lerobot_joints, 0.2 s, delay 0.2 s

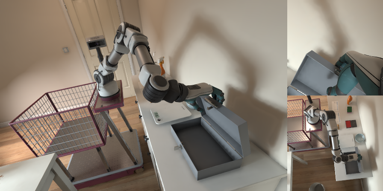R joints 46 50 -37 80 102 77 -117, 724 -698 1001, 49 0 -87, 87 -1 49, 50, tips 15 14 124, 21 79 125, 4 79 125, -12 80 122. Camera 445 -1082 1304, 9 88 -46, 97 -18 -17
{"j1.pos": 46.1, "j2.pos": 50.4, "j3.pos": -36.7, "j4.pos": 79.9, "j5.pos": 101.9, "j6.pos": 77.3, "j7.pos": -117.2, "grip.pos": 52, "thumb_x.pos": 15.1, "thumb_y.pos": 14.2, "thumb_z.pos": 124.2, "index_x.pos": 21.0, "index_y.pos": 78.7, "index_z.pos": 125.2, "middle_x.pos": 4.1, "middle_y.pos": 79.3, "middle_z.pos": 125.2, "ring_x.pos": -12.4, "ring_y.pos": 79.9, "ring_z.pos": 121.8}

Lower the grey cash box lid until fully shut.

{"j1.pos": 54.4, "j2.pos": 52.1, "j3.pos": -31.7, "j4.pos": 87.5, "j5.pos": 108.2, "j6.pos": 87.7, "j7.pos": -130.6, "grip.pos": 52, "thumb_x.pos": 15.3, "thumb_y.pos": 14.7, "thumb_z.pos": 124.2, "index_x.pos": 21.0, "index_y.pos": 79.7, "index_z.pos": 125.2, "middle_x.pos": 4.1, "middle_y.pos": 79.2, "middle_z.pos": 125.2, "ring_x.pos": -12.5, "ring_y.pos": 80.3, "ring_z.pos": 121.8}
